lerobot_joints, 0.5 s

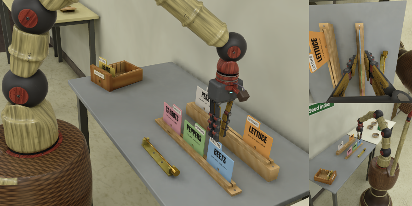R joints 63 13 27 86 0 53 -119, 297 -522 159, 0 1 -100, -83 56 0, 22. Torso joints 212. Base. Camera -656 -765 775, 79 39 -48, 46 -89 4
{"j1.pos": 63.1, "j2.pos": 13.2, "j3.pos": 27.4, "j4.pos": 86.3, "j5.pos": 0.2, "j6.pos": 53.2, "j7.pos": -119.3, "grip.pos": 17, "t1.pos": 212.3, "forward.pos": 0.0, "left.pos": 0.0, "turn_left.pos": 0.0}

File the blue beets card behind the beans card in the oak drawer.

{"j1.pos": 63.2, "j2.pos": 14.7, "j3.pos": 29.3, "j4.pos": 86.7, "j5.pos": 0.3, "j6.pos": 49.1, "j7.pos": -119.0, "grip.pos": 0, "t1.pos": 212.3, "forward.pos": 0.0, "left.pos": 0.0, "turn_left.pos": 0.0}
